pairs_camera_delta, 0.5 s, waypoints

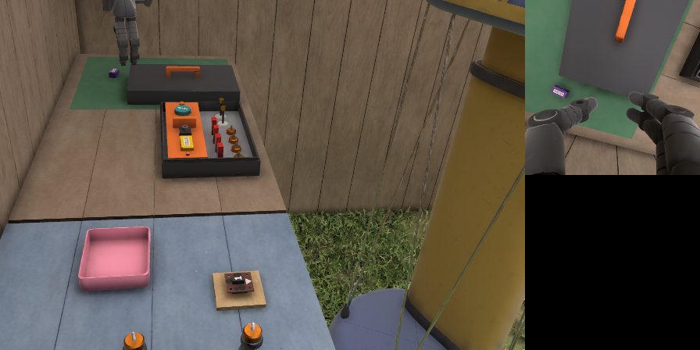R -388 -344 1456, -6 85 52, 40 50 -77, 50, tips 0 -37 177, 15 36 178, -15 36 178. Base. Camera 1412, 7 -85 -52

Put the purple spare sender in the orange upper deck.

position x=-67 y=-37 z=+108 rotation rx=-0.9 ry=+18.7 rz=+12.0 grip=-1 thumb thumb_x=+0 thumb_y=+0 thumb_z=+0 index index_x=+0 index_y=+0 index_z=+0 middle middle_x=+0 middle_y=+0 middle_z=+0 | base forward=+0 left=+0 turn_left=+0.0
